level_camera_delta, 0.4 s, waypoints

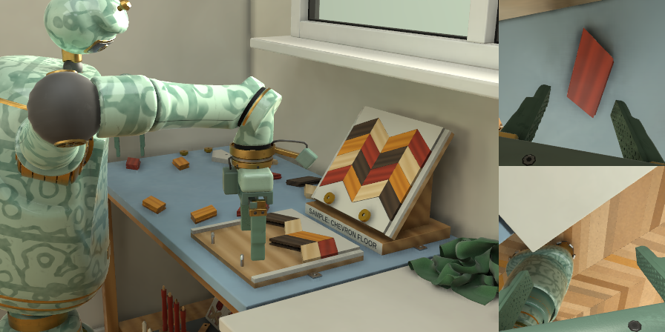R 5 412 985, 0 100 0, 14 0 -99, 110. L -382 577 2078, 1 100 0, 99 -1 11, 66. Base. Camera 628, 0 29 96, 100 0 0

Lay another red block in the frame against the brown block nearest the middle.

R501500500 L506525503500500500500 B500500499
